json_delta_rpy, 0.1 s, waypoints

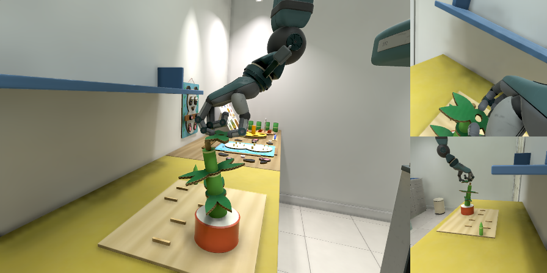R 532 79 235, 8 29 -95, 96 -28 -1, 15, tips 17 26 107, 17 66 108, 6 45 66. Camera 563 521 324, 0 -98 -19, -100 -1 4

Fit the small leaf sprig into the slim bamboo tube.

{"arm": {"position": {"x": 7.4, "y": 2.0, "z": 1.5}, "rotation": {"roll": -0.7, "pitch": 2.0, "yaw": 1.0}, "grip": 0.11, "thumb": {"thumb_x": -0.4, "thumb_y": 1.4, "thumb_z": -1.2}, "index": {"index_x": 0.9, "index_y": -3.7, "index_z": -0.8}, "middle": {"middle_x": 0.0, "middle_y": -0.2, "middle_z": -0.8}}}
